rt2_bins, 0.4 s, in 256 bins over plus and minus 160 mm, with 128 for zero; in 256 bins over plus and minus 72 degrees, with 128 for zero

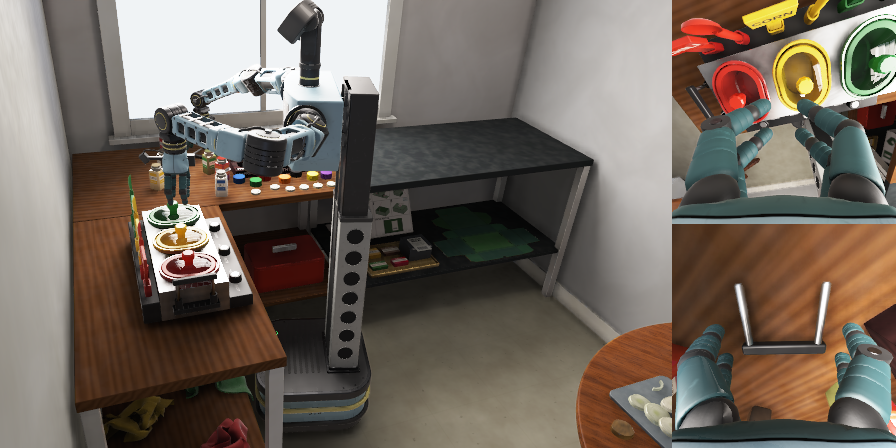R 441 -623 34, 2 3 -100, -90 44 0, 112, tips 18 -69 129, 19 69 129, -19 68 130, -19 -69 130. L 418 280 274, 0 0 -100, 0 -100 0, 26, tips 19 21 131, 19 -21 131, -19 -21 131, -19 21 131. Base. Camera 198 1721 1013, -13 -86 -49, -99 11 6

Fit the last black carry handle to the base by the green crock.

0 128 128 118 127 128 128 0 128 128 128 128 128 128 128 128 128 128 128 128 128 128 128 128 128 128 197 128 128 128 128 128 128 128 128 128 128 128 128 128 128 128
